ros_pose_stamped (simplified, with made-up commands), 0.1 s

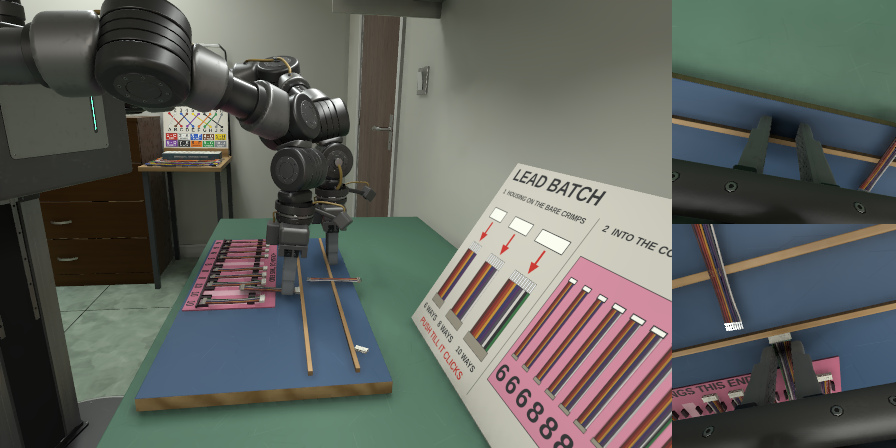R 557 -14 35, -10 -3 -99, 31 -95 0, 17. L 605 154 32, 2 1 -100, 31 -95 0, 28. Camera 750 -637 339, -16 95 -28, 98 18 2
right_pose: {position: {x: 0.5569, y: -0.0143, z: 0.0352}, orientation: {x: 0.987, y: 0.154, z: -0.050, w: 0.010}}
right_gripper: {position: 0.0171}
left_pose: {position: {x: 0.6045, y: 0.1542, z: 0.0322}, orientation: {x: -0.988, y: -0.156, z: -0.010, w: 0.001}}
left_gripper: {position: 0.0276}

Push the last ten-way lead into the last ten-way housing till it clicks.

right_pose: {position: {x: 0.5702, y: -0.0099, z: 0.0351}, orientation: {x: 0.987, y: 0.154, z: -0.039, w: 0.007}}
right_gripper: {position: 0.0002}
left_pose: {position: {x: 0.5956, y: 0.1508, z: 0.0210}, orientation: {x: -0.988, y: -0.154, z: 0.000, w: -0.001}}
